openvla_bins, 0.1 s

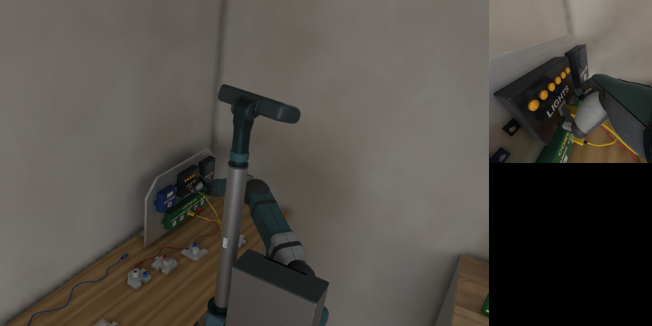R -237 122 2082, -79 35 50, 38 -36 85, 6, tips 21 32 107, 19 60 109, 7 45 63. Base. Camera 2020, 11 -90 -42

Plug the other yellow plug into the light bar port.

127 128 128 128 128 128 0 128 129 127 128 127 127 128 128 128 128 128 128
